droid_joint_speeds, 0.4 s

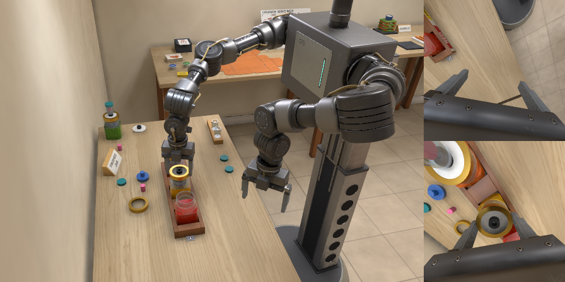R joints 84 -8 -110 47 -72 9 85, 600 -17 992, 0 1 -100, -89 45 0, 72. L joints 111 44 -126 125 -64 1 -151, 429 311 1093, 0 0 -100, -68 73 0, 110. Torso joints 906. Base. Camera 838 982 1832, -28 -77 -57, -94 33 1

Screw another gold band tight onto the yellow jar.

[-0.03, 0.02, 0.10, 0.00, -0.05, -0.09, 1.90, 0.42, -0.01, 0.00, 0.00, 0.00, 0.00, -0.01, 0.00, 0.00, 0.003, 0.000, 0.000, 0.000]
